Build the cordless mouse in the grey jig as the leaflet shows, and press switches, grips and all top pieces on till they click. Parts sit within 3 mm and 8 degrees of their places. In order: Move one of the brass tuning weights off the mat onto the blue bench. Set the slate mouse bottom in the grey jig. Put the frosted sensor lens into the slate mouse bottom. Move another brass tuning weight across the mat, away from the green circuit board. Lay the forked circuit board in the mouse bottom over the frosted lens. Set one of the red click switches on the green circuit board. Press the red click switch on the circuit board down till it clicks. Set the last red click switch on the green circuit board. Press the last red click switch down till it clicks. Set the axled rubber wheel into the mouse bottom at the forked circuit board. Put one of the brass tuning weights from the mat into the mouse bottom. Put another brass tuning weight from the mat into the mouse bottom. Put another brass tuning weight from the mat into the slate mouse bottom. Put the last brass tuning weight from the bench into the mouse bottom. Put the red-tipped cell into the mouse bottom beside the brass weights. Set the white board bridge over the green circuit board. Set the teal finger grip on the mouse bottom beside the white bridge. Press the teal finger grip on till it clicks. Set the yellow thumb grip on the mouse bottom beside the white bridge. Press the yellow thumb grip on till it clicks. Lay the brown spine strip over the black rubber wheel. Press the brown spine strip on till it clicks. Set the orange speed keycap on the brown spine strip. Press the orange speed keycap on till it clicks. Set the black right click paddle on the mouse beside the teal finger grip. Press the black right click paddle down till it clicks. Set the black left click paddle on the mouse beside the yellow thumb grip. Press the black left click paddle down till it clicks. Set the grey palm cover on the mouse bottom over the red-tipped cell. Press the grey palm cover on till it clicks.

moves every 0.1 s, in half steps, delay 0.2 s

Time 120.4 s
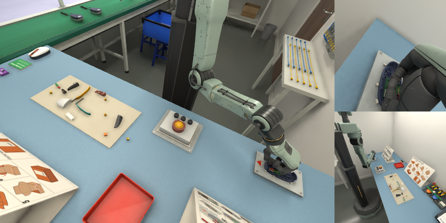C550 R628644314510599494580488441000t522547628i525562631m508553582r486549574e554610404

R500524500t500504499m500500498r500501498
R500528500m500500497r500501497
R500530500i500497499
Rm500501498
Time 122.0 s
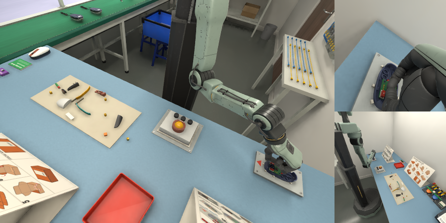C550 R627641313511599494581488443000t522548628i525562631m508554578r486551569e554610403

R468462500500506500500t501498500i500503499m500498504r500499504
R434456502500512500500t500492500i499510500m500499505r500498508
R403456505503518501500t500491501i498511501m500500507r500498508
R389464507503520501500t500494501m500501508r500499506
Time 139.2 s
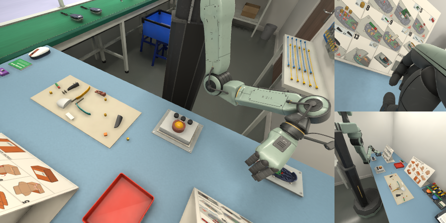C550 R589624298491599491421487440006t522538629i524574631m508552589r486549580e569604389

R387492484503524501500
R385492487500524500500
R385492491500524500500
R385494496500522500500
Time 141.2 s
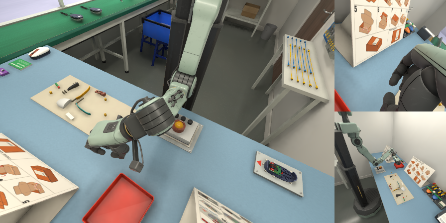C550 R463620308494600501402494521006t522538629i524574631m508552589r486549580e527601378

R400504558500522500500
R404504561500520500500
R405506565500520500500
R406506569498522501500
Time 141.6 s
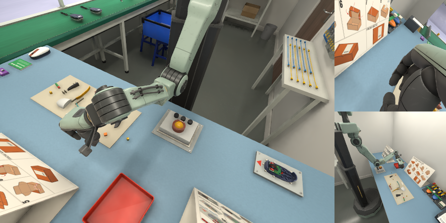C550 R440621320495600502407495537006t522538629i524574631m508552589r486549580e516598378

R409506570498522501500
R412508573500520500500
R414506576500520500500
R418508581500522500500
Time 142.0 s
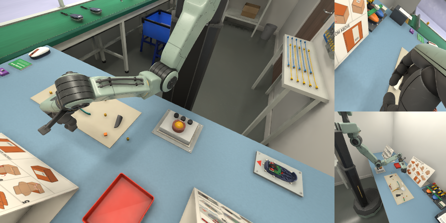C550 R419623335497600502415496552006t522538629i524574631m508552589r486549580e505595381

R420510582500522500500
R424512585500522500500
R426514587498522501500
R430514590498520501500
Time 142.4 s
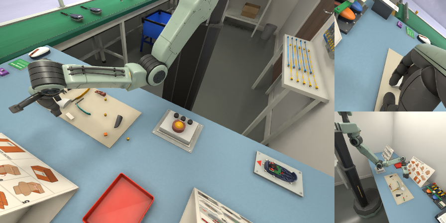C550 R400625353499600502424498565006t522538629i524574631m508552589r486549580e494591384

R433516593500520500500
R437520593500522500500
R442526593498522501500
R446534594498520501500
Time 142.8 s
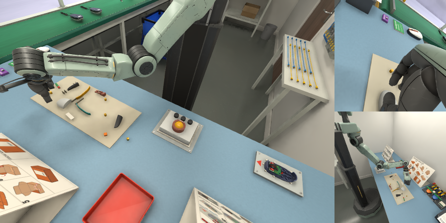C550 R384628373500600501436499577006t522538629i524574631m508552589r486549580e483585390

R451540590500518500500
R467542564501514502500
R484538536501508502500
R494522513
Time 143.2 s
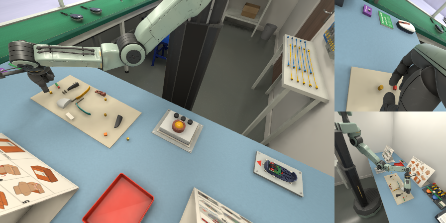C550 R372635394501600500449501586006t522538629i524574631m508552589r486549580e472578397

R498506501
R501500497
hold
hold
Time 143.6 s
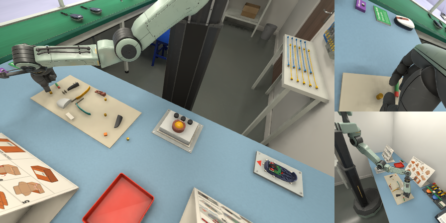C550 R369641399501600500452500588006t522538629i524574631m508552589r486549580e470576399

hold
R500516500
R500532500
R500532500
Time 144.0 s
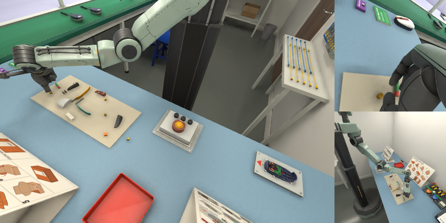C550 R369641398500600500452500588006t522538629i524574631m508552589r486549580e470576399

R500524500
R500518500
R500512500
R500504500
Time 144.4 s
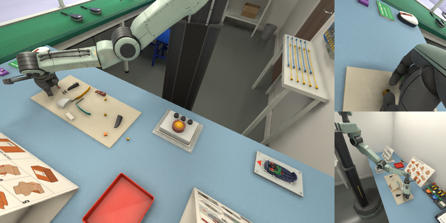C550 R369648398500600500452500588006t522538629i524574631m508552589r486549580e469575399

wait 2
Rt500503500i500498500
Rt500506500i500495500
hold
Rt500504500i501495500
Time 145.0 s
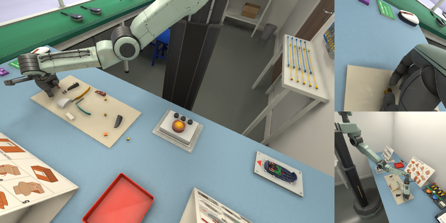C550 R369649398500600500452500587006t522538629i524574631m508552589r486549580e468574398

Ri501495500
Rt500503500i501495500
Rt500500499i500499499
Rt500502498i500498498m500500497r500500497
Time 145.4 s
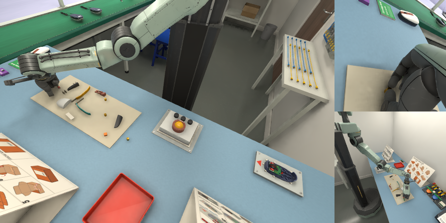C550 R369649398500600500452500587000t522544629i525568631m508552589r486549580e468574398

Rt501502498m500499496r500500496
Rt501504498i501496498
R500496500m500500496r500500497
R500486500m500500496r500500497
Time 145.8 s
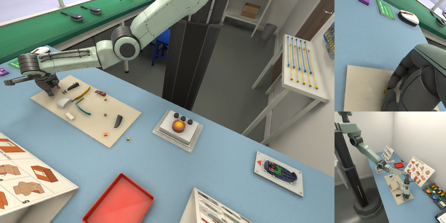C550 R369649398500600500452500588000t522543628i525567630m508552587r487549577e469574398

R500476500m500500496r500500497
R502466499m500500496r500501497
R502464499
R500476500m500501498r500501497
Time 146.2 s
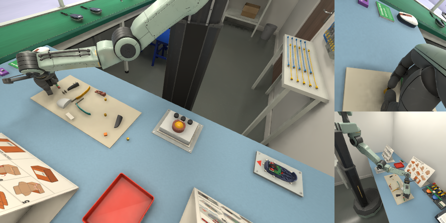C550 R369646398500600500452500587000t522543629i525567630m508552582r487549573e469575399

R500492500
Rm500501498r500501498
hold
R502496499
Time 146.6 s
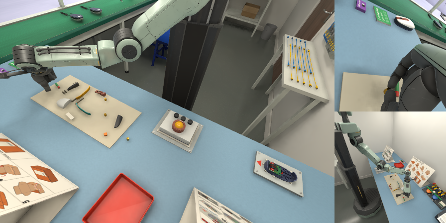C550 R369641398500600500452500587000t522543629i525567630m508552579r486550570e470576399

R510478492500496500500
R521462481500492500500
R538460470500486500500
R549466461500480500500
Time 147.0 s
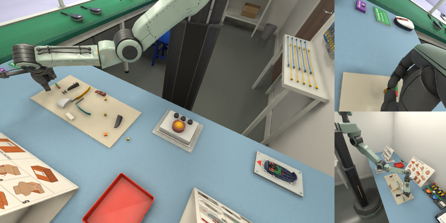C550 R370639398500600500451500587000t522543629i525567630m508553578r486551569e471577399

R554472457500478500500
R564474449499474498500
R576476441501470497500
R585478437502468499500
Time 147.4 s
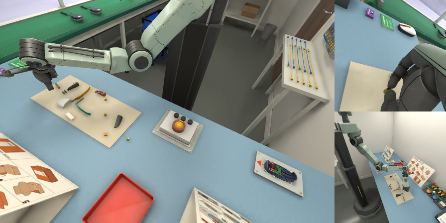C550 R378631391499600500441500581000t522543629i525567630m508553577r486551569e482587398

R591480435500466500500
R594482433499466498500
R596484433501468497500
R597488434501468497500
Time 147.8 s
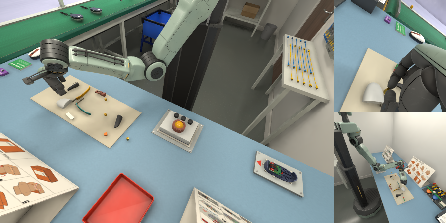C550 R395626378499600501424499565000t522543629i525567630m508553577r486551569e497597398

R598490438499468498500
R601490439499468498500
R601492439499468498500
R602492441499470498500
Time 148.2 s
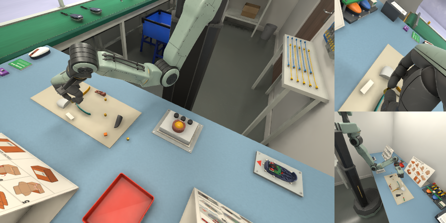C550 R419622362499600501409499542000t522543629i525567630m508553577r486551569e512604398

R602494443500470496500
R605496444500470496500
R606496446499472498500
R606496448499472498500
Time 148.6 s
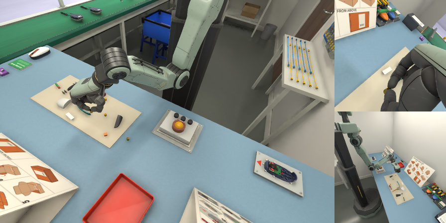C550 R442620350499600501402499519000t522543629i525567630m508553577r486551569e524608400

R607496450499472498500
R608498452499472498500
R610500451501472497500
R610498453501474497500
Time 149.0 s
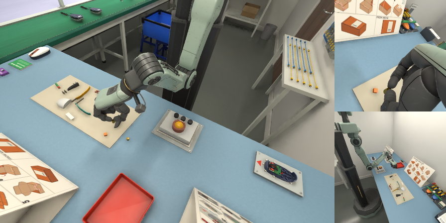C550 R465619339499600501400499498000t522543629i525567630m508553577r486551569e534610404

R611498455499474496500
R613500458499474496500
R611502461499474498500
R611502461501476497500
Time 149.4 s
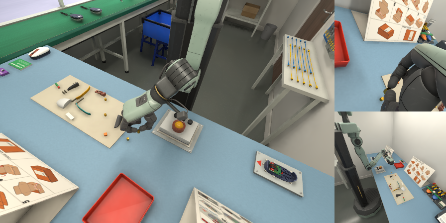C550 R490618329499600501402499478000t522543629i525567630m508553577r486551569e540611406

R614502462501476497500
R615504464499476498500
R615504466499476498500
R616504468501478497500
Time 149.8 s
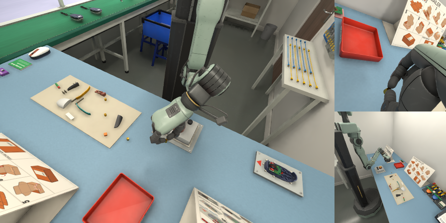C550 R514618321498600502408499460000t522543629i525567630m508553577r486551569e544611406

R617504470500478496500
R618504471500478496500
R618506473499478498500
R619506475499480498500t502505498i500497499
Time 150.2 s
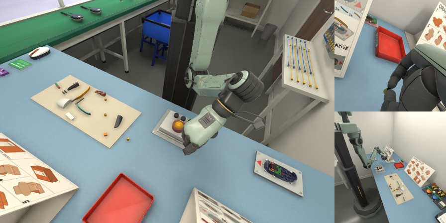C550 R540619314498600501417499445000t522543629i525567630m508553577r486551569e549610403

R618508478501480497500
R618508478501480497500
R619510480499482498500
R619512481499482498500
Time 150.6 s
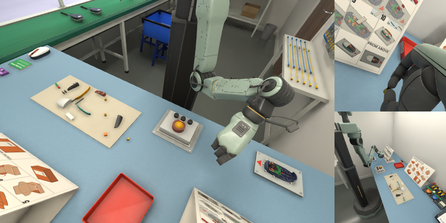C550 R566620309498600502426500433000t523544629i525567631m508553577r486551569e556609398

R621514485499482498500
R620516488499482498500
R620518488499484498500
R618522489501486497500
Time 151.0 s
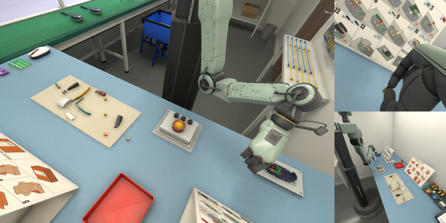C550 R592623305498600501436500423000t524544628i524567631m508553577r486551569e565606393

R619526490499486498500
R616536494499488498500t500503499i501496498
R607548495499488498500
R574554497
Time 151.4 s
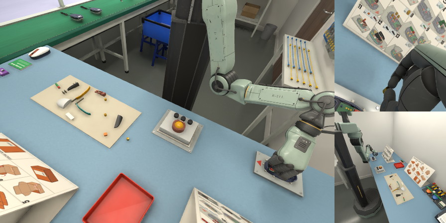C550 R618628303497600501445500416000t524544628i524567631m508553577r486551569e577601388

R534554500
R511538500499498496500
R500516500
hold
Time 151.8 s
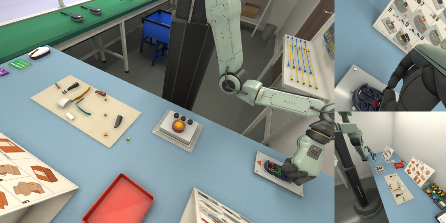C550 R634639303497600501449500414000t523544629i525567631m508553577r486551569e584598387

R499500498t499502499i500498499m500500501r500500501
Rm500500503r500499502
R498508501497500499500r500499503
R497516503492500497500t500502499m500500503
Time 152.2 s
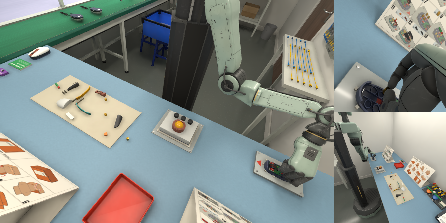C550 R634641303498600501450500413000t523544629i525567631m508553577r486551569e583598388

R497516503492500497500
R498512501495500498500
R500512500
R500510500
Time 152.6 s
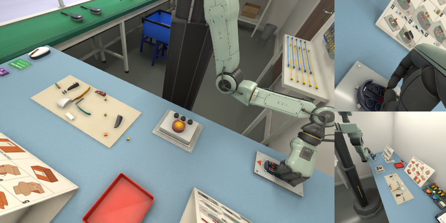C550 R634643303500600497450497413000t523544629i524567631m508553581r486550572e581600390

R500506500
R500504500
hold
R500502500
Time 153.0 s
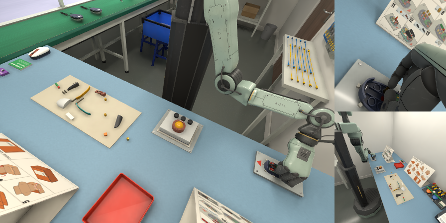C550 R634646303500600496450497413000t523544629i524567631m508553581r486550572e581600390

hold
hold
hold
hold
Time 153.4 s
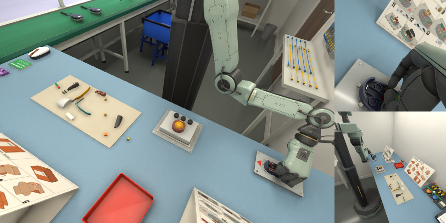C550 R634646303501600496450497413000t523544629i525567631m508553581r486550572e581600390

hold
Rt500501499r500500501
Rt500501500i500499500r500500501
Rt500499500i500501500r500500499
Rr500500499
Rt500498500i500502500
Rt500497500i499504500m500500502r500499502
Ri499504500m500500503r500499505
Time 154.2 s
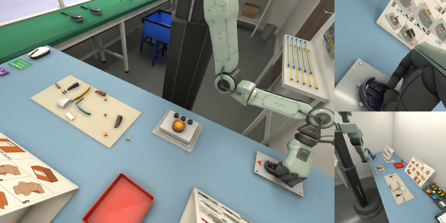C550 R634646303500600496450497413000t522543629i525568631m508553581r486550572e581600390

Rm500501504r500499506
Rm500500503r500500505
Rm500500503r500500503
R500498500
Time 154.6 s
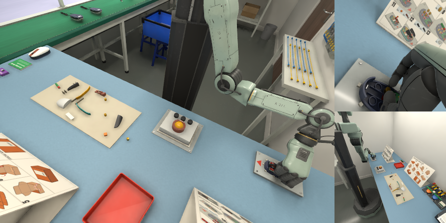C550 R634646303500600496450497413003t522541629i524572631m508553584r487549576e581600390

R500494500m499500502
R500490500m499500502
R500482500m500500502
R500476500
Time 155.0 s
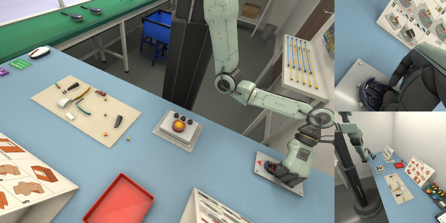C550 R634646303501600496450497413003t522540629i524572631m508553587r487549579e581600390

R500474500m500500501
R500478500
hold
R500498500
